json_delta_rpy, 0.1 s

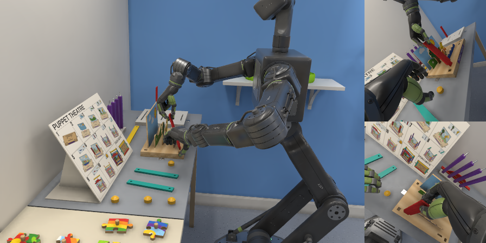R 453 -15 965, -29 10 -95, 95 10 -28, 0, tips 15 38 124, 23 54 125, 6 53 125, -10 43 56, -22 42 51. L 400 151 896, 31 -39 -87, -54 68 -49, 45, tips 15 -17 124, 21 -76 125, 4 -77 125, -12 -78 122, -27 -79 109. Base. Camera 263 1333 1413, 10 -94 -32, -99 -11 2

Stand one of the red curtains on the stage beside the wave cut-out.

{"right": {"position": {"x": -8.2, "y": 2.3, "z": 0.5}, "rotation": {"roll": -1.1, "pitch": -2.8, "yaw": -0.1}, "thumb": {"thumb_x": -1.8, "thumb_y": 0.7, "thumb_z": 0.7}}}
